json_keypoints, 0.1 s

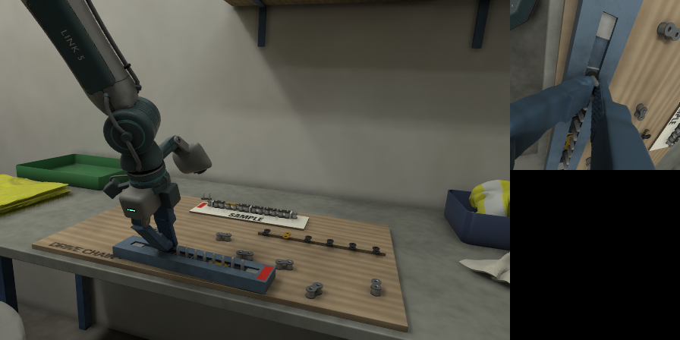R 347 -237 54, 34 -8 -94, 92 -19 35, 4. Base. Camera -247 -481 345, 97 13 -22, 14 -99 5
{"arm": {"points": [306.4, -228.3, 166.1, 335.8, -235.2, 49.3, 358.0, -239.8, 57.7]}, "base": [0.0, 0.0, 0.000]}

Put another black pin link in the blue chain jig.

{"arm": {"points": [306.4, -228.6, 161.9, 337.7, -236.1, 45.8, 356.1, -239.9, 52.7]}}
